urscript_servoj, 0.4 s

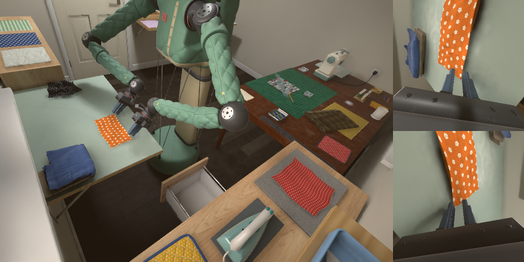R joints 53 24 -106 119 0 -94 14, 536 56 830, 71 1 -70, 70 0 71, 19. L joints 51 63 -105 130 -9 -68 11, 532 269 830, 71 1 -70, -70 -1 -71, 19. Torso joints 835. Base. Camera 837 1038 1663, -53 -50 -69, -78 61 16
servoj([0.9185, 0.4235, -1.8464, 2.0837, 0.0025, -1.6370, 0.2485]) # right
rq_move(211) # right
servoj([0.8828, 1.0912, -1.8392, 2.2682, -0.1650, -1.1936, 0.1921]) # left
rq_move(211) # left
set_torso([0.835])
set_base([0.000, 0.000, 0.0000])

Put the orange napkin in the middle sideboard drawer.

servoj([0.9497, 0.4408, -1.7566, 2.1573, 0.2665, -1.6517, 0.1874]) # right
servoj([0.9824, 1.1293, -1.8221, 2.3471, 0.1640, -1.2034, 0.0528]) # left
set_base([0.000, 0.000, -0.0002])
